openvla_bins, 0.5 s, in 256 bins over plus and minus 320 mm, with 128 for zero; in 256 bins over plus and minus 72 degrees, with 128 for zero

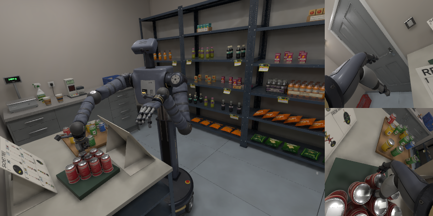R -482 289 1062, 17 96 21, -45 -11 88, 58, tips 14 10 124, 24 83 125, 6 83 126, -10 41 58, -22 41 52. L -90 79 873, -18 96 -19, 42 25 87, 96, tips 15 12 123, 21 -106 124, 4 -106 125, -13 -107 122, -28 -104 102. Base. Camera 694, -9 -93 -34

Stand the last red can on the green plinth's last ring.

124 110 124 128 125 127 165 128 127 128 128 129 128 128 128 128 128 128 130 128 128 130 128 128 128 128 128 128 255 128 128 128 128 128 128 128 128 128 128 128 128 128 128 128 128 128 128
